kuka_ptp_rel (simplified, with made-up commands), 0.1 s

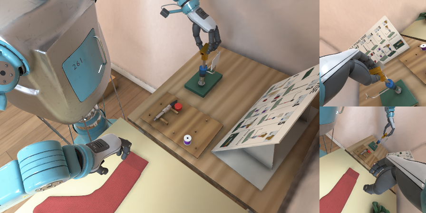R joints 23 68 1 124 100 -83 -31, 387 -299 977, 0 0 -100, 38 93 0, 41, tips 15 19 124, 24 74 126, 6 75 125. L joints 114 59 -106 123 56 -50 61, 529 182 993, 15 -11 -98, -93 33 -18, 17, tips 14 -30 124, 24 -61 126, 6 -62 125. Torso joints 263. Base. Camera 607 -470 1507, -24 56 -79, 95 31 -7

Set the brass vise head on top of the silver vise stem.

R: GRIP(40.7)
L: PTP_REL {A1 -0.48, A2 0.10, A3 -0.08, A4 0.06, A5 -0.66, A6 0.20, A7 0.25}
L: GRIP(2.2)
